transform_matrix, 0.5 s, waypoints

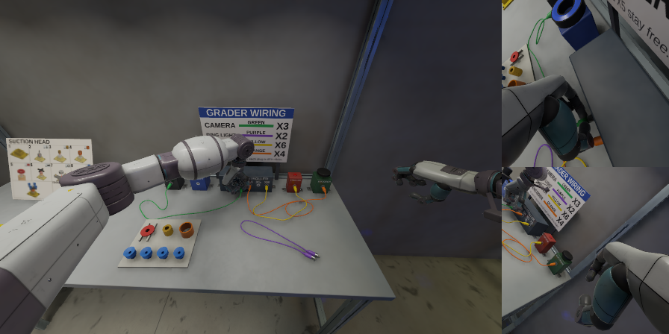R 628 -502 1102, 41 -1 -91, 81 47 36, 16, tips 24 32 133, 26 84 135, 9 54 93. L 785 71 922, -2 -45 -89, 14 -89 44, 0, tips 25 -42 133, 28 -69 135, 8 -56 78. Base. Camera 187 3 1491, 82 3 -57, 4 -100 0
right matrix: -0.425 0.809 0.407 0.628 0.884 0.468 -0.007 -0.502 -0.196 0.356 -0.914 1.102; gripper: 0.016; thumb: 0.024 0.032 0.133; index: 0.026 0.084 0.135; middle: 0.009 0.054 0.093
left matrix: 0.991 0.136 -0.021 0.785 0.112 -0.886 -0.449 0.071 -0.079 0.443 -0.893 0.922; gripper: 0.000; thumb: 0.025 -0.042 0.133; index: 0.028 -0.069 0.135; middle: 0.008 -0.056 0.078
base: 0.000 0.000 0.000

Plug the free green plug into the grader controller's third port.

right matrix: -0.419 0.812 0.407 0.628 0.888 0.459 -0.003 -0.502 -0.189 0.361 -0.913 1.101; gripper: 0.017; index: 0.025 0.084 0.135
left matrix: 0.990 0.136 -0.023 0.796 0.111 -0.886 -0.449 0.071 -0.082 0.442 -0.893 0.922; thumb: 0.028 -0.053 0.129; index: 0.030 -0.059 0.129
base: -0.001 0.000 0.000
